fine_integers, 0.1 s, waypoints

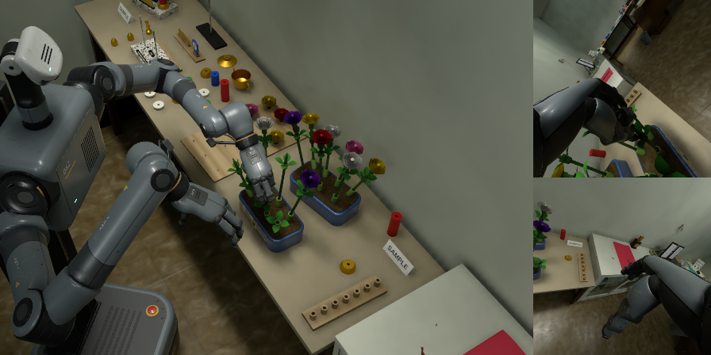R 500 -176 1260, 0 0 -100, 100 0 0, 96, tips 17 -13 122, 29 106 123, 6 107 125, -18 107 121. L 547 148 999, 24 -3 -97, -53 83 -16, 39, tips 16 -18 124, 26 -73 125, 6 -75 125, -14 -43 56. Base. Camera 757 -931 2333, -12 64 -76, 98 19 1
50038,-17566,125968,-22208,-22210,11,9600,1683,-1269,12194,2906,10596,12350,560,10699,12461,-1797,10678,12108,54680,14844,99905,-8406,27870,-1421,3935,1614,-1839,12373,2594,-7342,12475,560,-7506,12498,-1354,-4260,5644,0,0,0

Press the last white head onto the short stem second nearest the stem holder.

49976,-17588,125890,-22208,-22208,-2,9600,1682,-1267,12195,2905,10594,12350,560,10697,12462,-1797,10676,12109,54575,14824,99838,-8408,27859,-1389,2309,1930,-4805,11619,2485,-5832,12125,560,-6012,12037,-1343,-4264,5636,-2,2,-5
